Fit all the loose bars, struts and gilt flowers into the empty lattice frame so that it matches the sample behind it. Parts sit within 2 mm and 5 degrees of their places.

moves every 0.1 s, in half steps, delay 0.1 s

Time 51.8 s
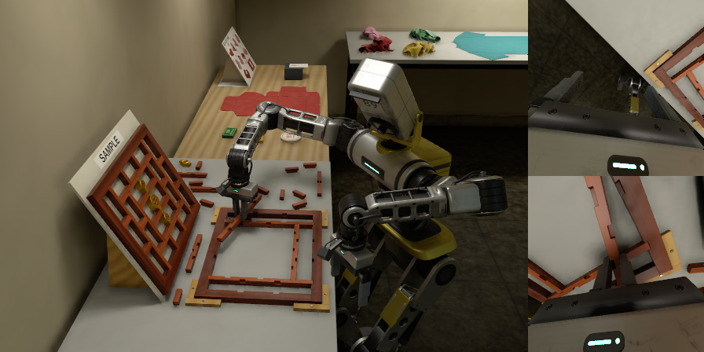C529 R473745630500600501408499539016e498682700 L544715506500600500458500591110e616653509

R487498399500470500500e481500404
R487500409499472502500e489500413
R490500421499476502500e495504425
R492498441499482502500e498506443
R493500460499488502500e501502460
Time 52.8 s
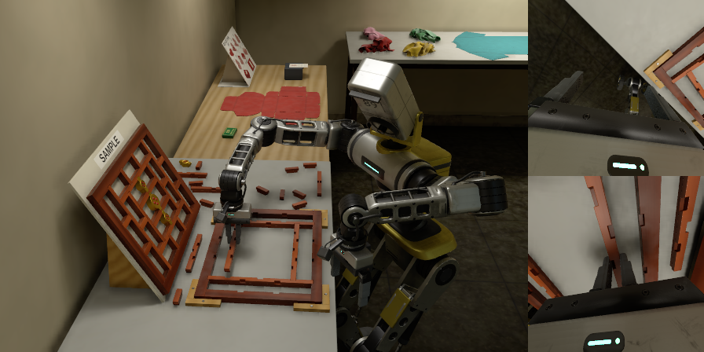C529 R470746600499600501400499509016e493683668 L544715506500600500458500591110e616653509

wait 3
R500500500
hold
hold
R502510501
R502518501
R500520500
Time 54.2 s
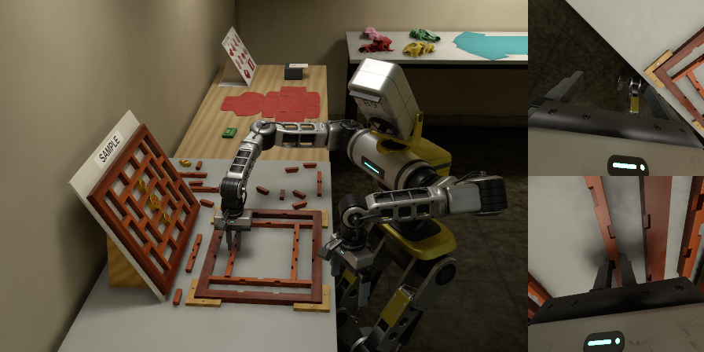C529 R470753601499600501400499509016e493686668 L544715506500600500458500591110e616653509

R500508500
hold
hold
R500504500500500500514
hold
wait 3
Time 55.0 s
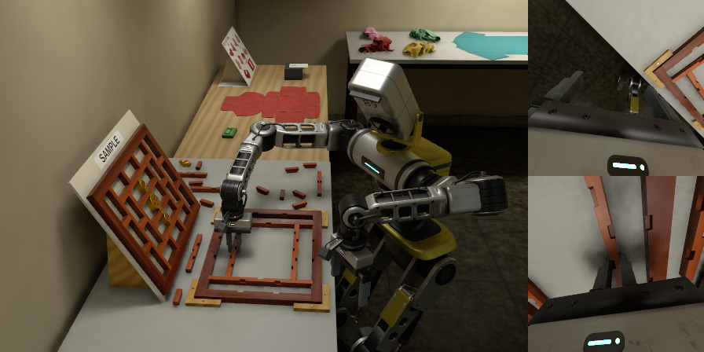C529 R470754600499600501400499509016e493687667 L544715506500600500458500591110e616653509

hold
hold
hold
R500476500
R500454503
R497452513500504500500
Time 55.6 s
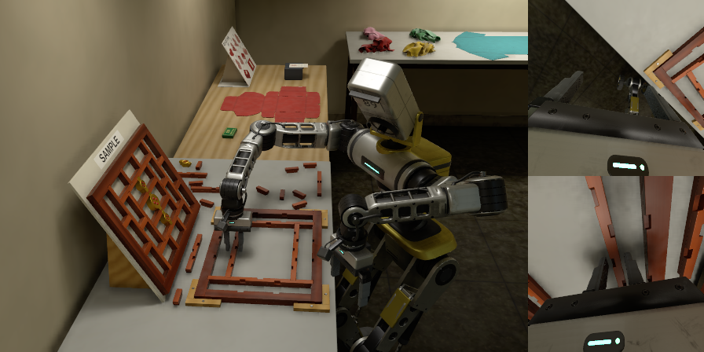C529 R469751600499600501400499509030e493686668 L544715506500600500458500591110e616653509

R495464529497508500500
R492478549496516499500
R489490570494524501500
R484498586494528501500
R479502595494532501503
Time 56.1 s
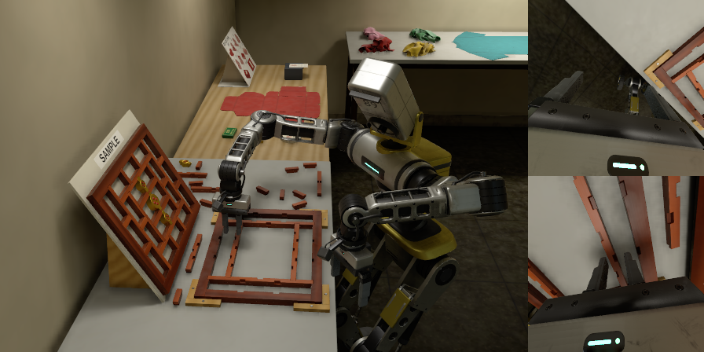C529 R467745613498600497403499523030e493682680 L544715506500600500458500591110e616653509

R477502598493534502500
R477500598493534502500
R474498599493532502500e532502583
R471500596495532504500e535500575
R471500596495534504500
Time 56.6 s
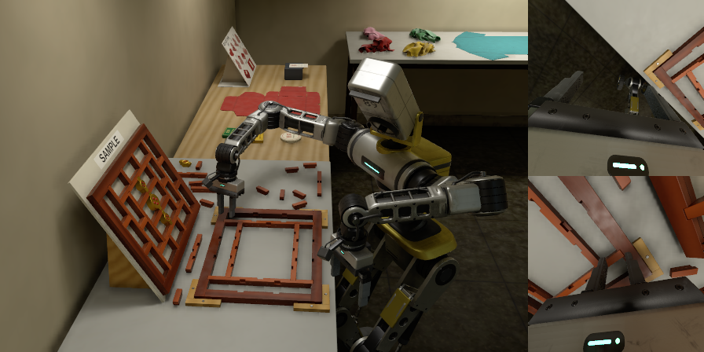C529 R461745641494599492415499552033e499683705 L544715506500600500458500591110e616653509

R468500597495534504500
R465500597495534506500
R462500595495532506500
R461500593496532505500
R461500593496534505500
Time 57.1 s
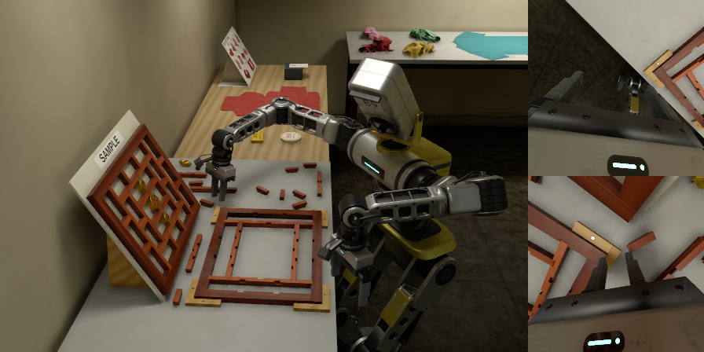C529 R451745667486598489436500577033e510686722 L544715506500600500458500591110e616653509

R459500592495534506500
R455500591497534508500
R453502590498534506500
R453502590498532506500
R452500589498532509500e502496501
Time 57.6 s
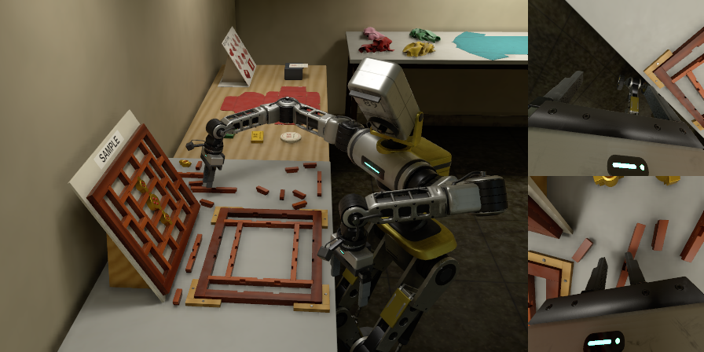C529 R439745693478597491464500593033e516688729 L544715506500600500458500591110e616653509

R448498586498534509500
R445498584498534509500
R445500584499532507500
R449500576501530508500
R455500561502526507500
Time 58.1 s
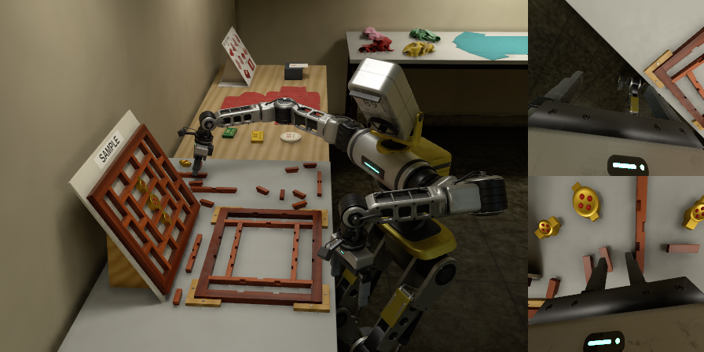C529 R425745717469595498494501600033e514688727 L544715506500600500458500591110e616653509

R466500547502520504500
R476500532500514503500
R484504518500508503500
R490508510500504503500
R496510505
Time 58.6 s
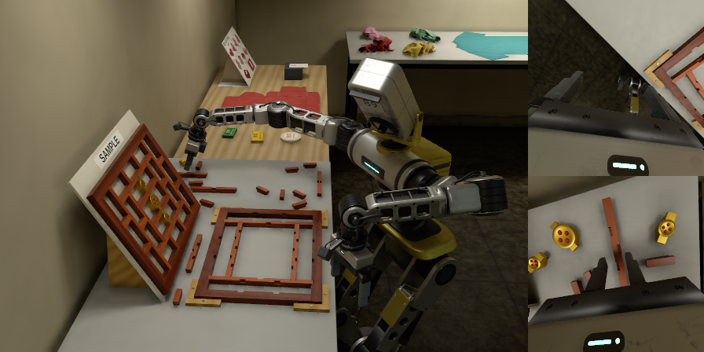C529 R417745726466594503509500600033e508689720 L544715506500600500458500591110e616653509

R499508502
hold
hold
hold
R500516500
R500534500
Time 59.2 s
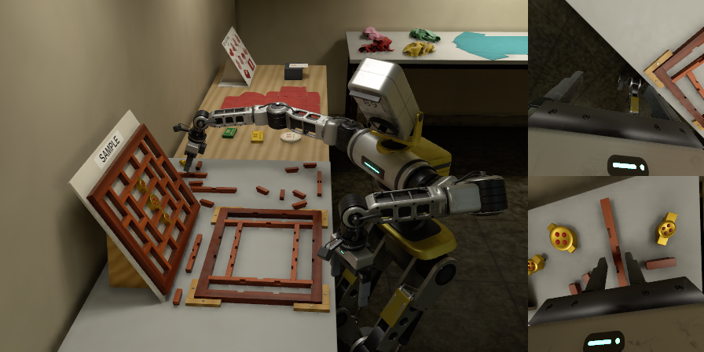C529 R417747727466594503509500600033e508690719 L544715506500600500458500591110e616653509

R500538500
R500530500
R500516500
hold
hold
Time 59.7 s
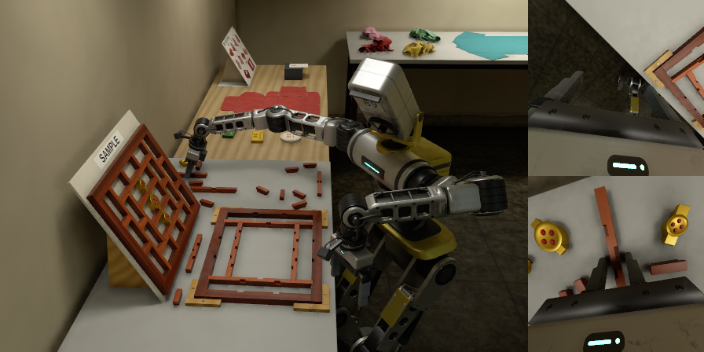C529 R417754727466594503509500600033e507693719 L544715506500600500458500591110e616653509

R500500500500500500467
hold
hold
hold
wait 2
R500476500
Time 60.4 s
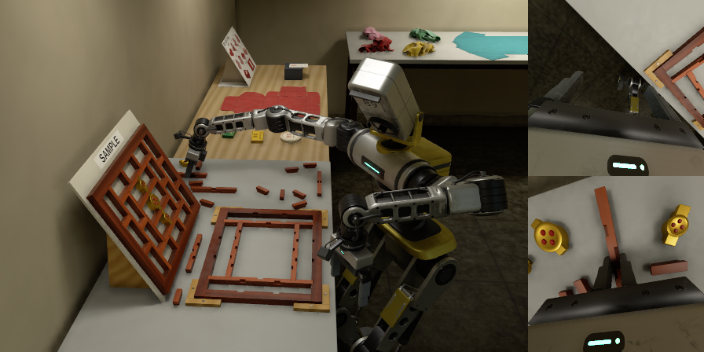C529 R417754727466594503509500600015e507693719 L544715506500600500458500591110e616653509

R502454497
R512454491
R523466483
R541482466
R558494451
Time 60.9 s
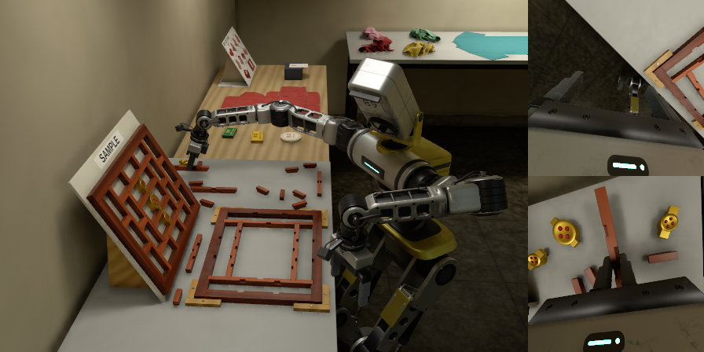C529 R421745724466594503509500600015e510689723 L544715506500600500458500591110e616653509

R571500441
R578500432
R580500426
R577500423
R576500422
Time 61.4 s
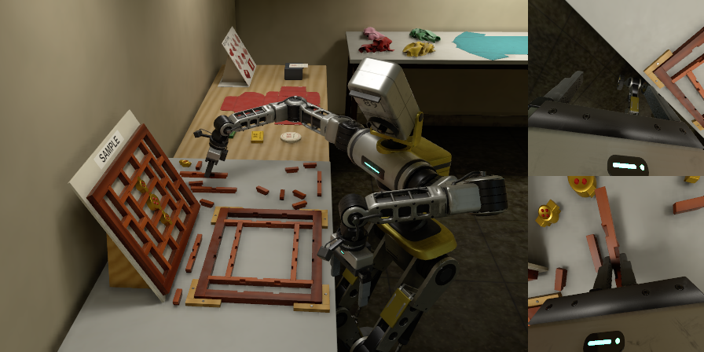C529 R441744706465594504509500600015e524690735 L544715506500600500458500591110e616653509

R575502419
R574502418
R570500415
R569502414
R567502413501498498500e473488482 Le500500500
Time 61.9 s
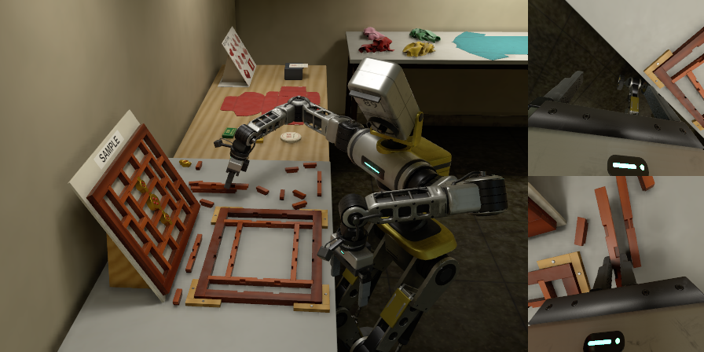C529 R461744684465594503510500600015e527691737 L544715506500600500458500591110e616653509

R564500413e464480472
R561498411e454480465
R560502410
R558502408
R557500407
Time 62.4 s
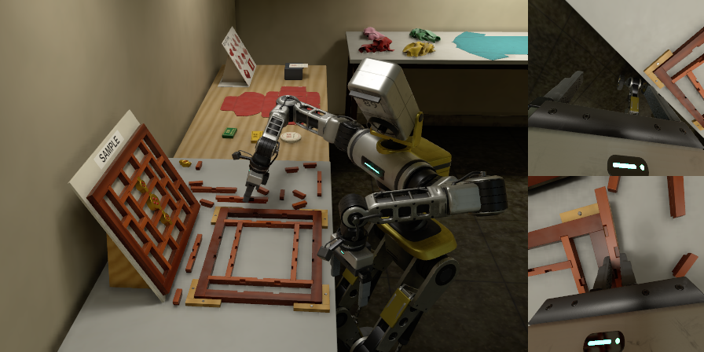C529 R478745659466594504509499600015e516687729 L544715506500600500458500591110e616653509

R555500406
R552500404
R549500404e445478394
R542500413
R535500426
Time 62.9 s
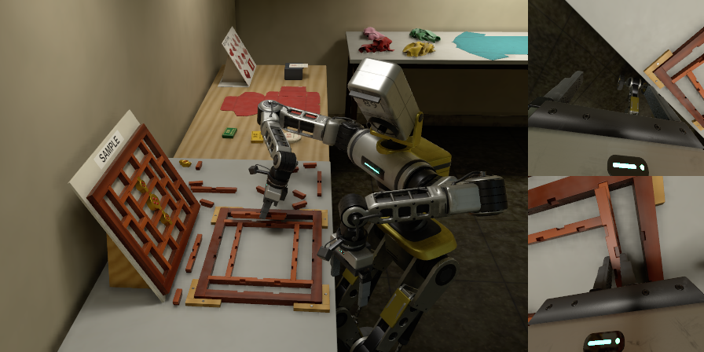C529 R493745633466594504509499600015e499682704 L544715506500600500458500591110e616653509

R527500442
R519500459
R510500475
R504502488
R501504496
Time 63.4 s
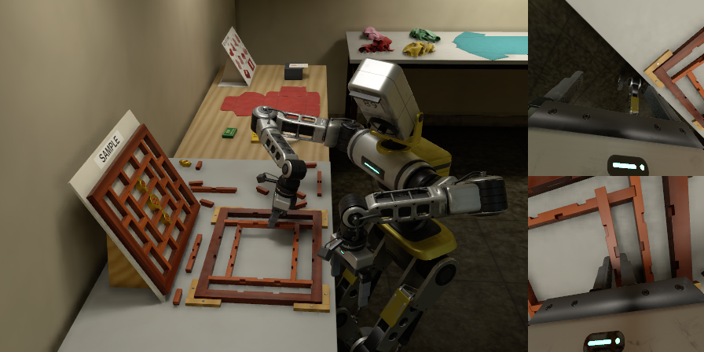C529 R498745621466594504509499600015e494681687 L544715506500600500458500591110e616653509

R501506498
hold
R500502500
R499502502
hold
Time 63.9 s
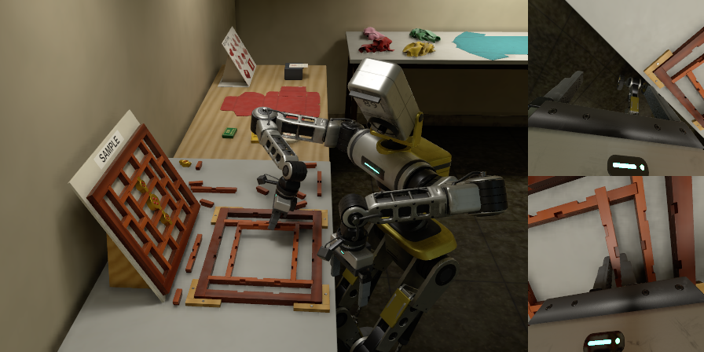C529 R498746621466594504509499600015e494681686 L544715506500600500458500591110e616653509

R500500500
hold
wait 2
R500508500
R500518500
R500522500
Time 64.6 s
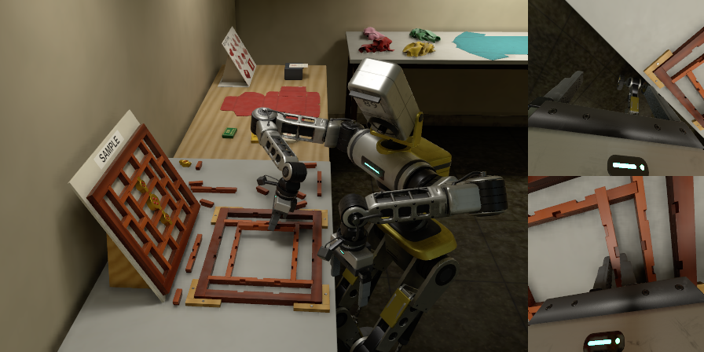C529 R498747621466594504509499600015e494682686 L544715506500600500458500591110e616653509

R501520498
R500518500
R500518500
R502518501
R500514500
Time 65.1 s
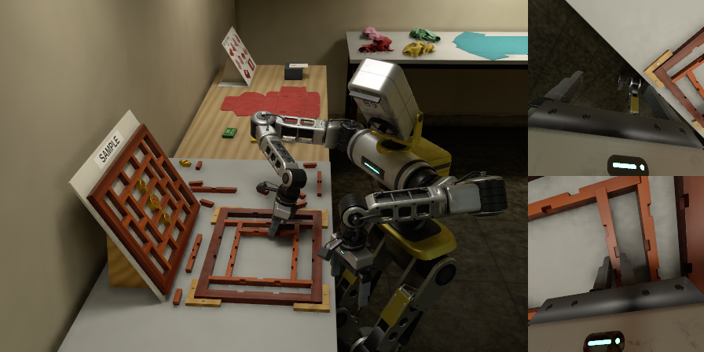C529 R498753621466594504509499600015e493685685 L544715506500600500458500591110e616653509

R500508500
hold
hold
R500504500500500500514
hold
hold
